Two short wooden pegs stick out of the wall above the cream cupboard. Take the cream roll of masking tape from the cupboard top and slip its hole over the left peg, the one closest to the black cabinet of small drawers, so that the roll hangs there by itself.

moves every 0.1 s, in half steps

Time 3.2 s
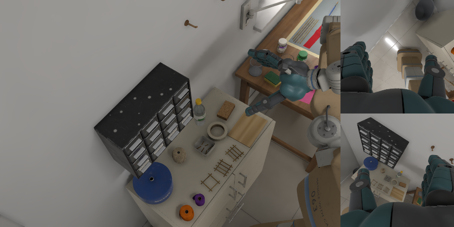C557 R549723415425553539526470592157t500404681i543593684m514593684r486593684l457593684e623718461 L461842251500600500492500600156t500597680i543407683m514407683r486407683l457407683e540802247

R503498497 L503498499
R498500499499500496500t500506500i500494500m500494500r500494500l500494500
R491506501497502491500t500511500i500489500m500489500r500489500l500489500
R481516507495504484500t500511500i500489500m500489500r500489500l500489500 L503496497
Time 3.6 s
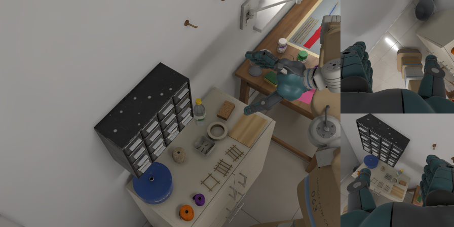C557 R547724416428558539525470592149t500411682i543585684m514585684r486585684l457585684e623717461 L461842251500600500492500600156t500597680i543407683m514407683r486407683l457407683e539802247

R474526511495504477500t500510499i500489500m500489500r500489500l500489500
R463542511492504470500t500509499i500489500m500489500r500489500l500489500
R457560516492508466500t500510499i500489499m500489499r500489499l500489499
R457574518494508467500t500510499i500490499m500490499r500490499l500490499
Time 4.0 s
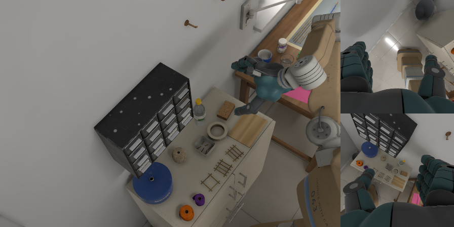C557 R538736419446575538523470593124t500422681i543572684m514572684r486572684l457572684e616714460 L461842251500600500492500600156t500597680i543407683m514407683r486407683l457407683e540802247

R461584519497506470500t500510500i500496500m500496500r500496500l500496500
R463592518498504474500t500504500i500497500m500497500r500497500l500497500
R467598519499504477500t500501500i500499500m500499500r500499500l500499500
R473598521498504479500t500503500i500497500m500497500r500497500l500497500
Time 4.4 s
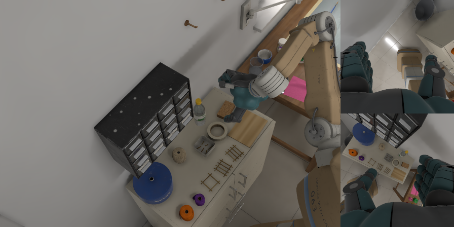C557 R528757424464585538519467592115t500428681i543568683m514568683r486568683l457568683e606713461 L461842251500600500492500600156t500597680i543407683m514407683r486407683l457407683e540802247

R481596521499502483500t500502500i500499500m500499500r500499500l500499500
R483598520498500487500t500503500i500498500m500498500r500498500l500498500
R484602524497500489500t500508500i500496500m500496500r500496500l500496500e461542517
R489602528499500489500t500501500i500500501m500500501r500500501l500500501e472542516
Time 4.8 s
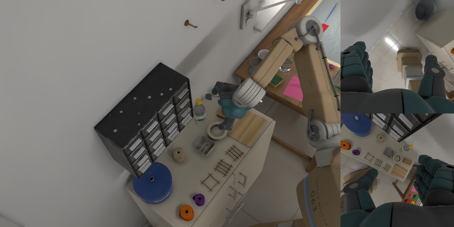C557 R523780429475590537516467593108t500432681i543565683m514565683r486565683l457565683e597721464 L461842251500600500492500600156t500597680i543407683m514407683r486407683l457407683e540802247

R494600527499500491500i500501500m500501500r500501500l500501500e477552520
R496600526497498495500e481568521
R499598529497498495500e493544515
R503598530495498496500e502526507
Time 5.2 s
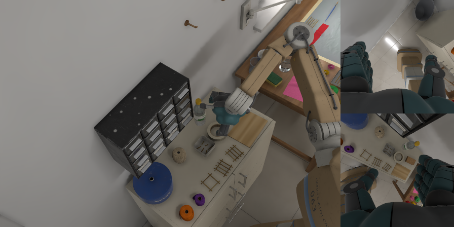C557 R520803435480592534514468594110t500431681i543567684m514567684r486567684l457567684e594731468 L461842251500600500492500600156t500597680i543407683m514407683r486407683l457407683e540803247

R504598533494498498500e506518506
R506596533494496500500e508518507
R510596537495496503500 L504498499
R511594537494494505500
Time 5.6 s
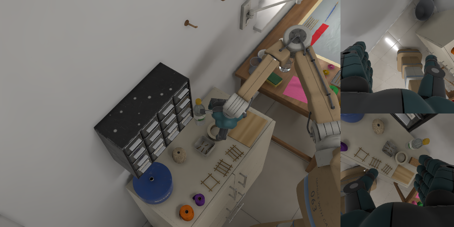C557 R519826442480593529511472595110t500431681i543567684m514567684r486567684l457567684e596737469 L461842251500600500492500600156t500597680i543407683m514407683r486407683l457407683e540802247

R511594539492494504500
R513592540492496506500
R517594541491496508500
R518592543493494508500
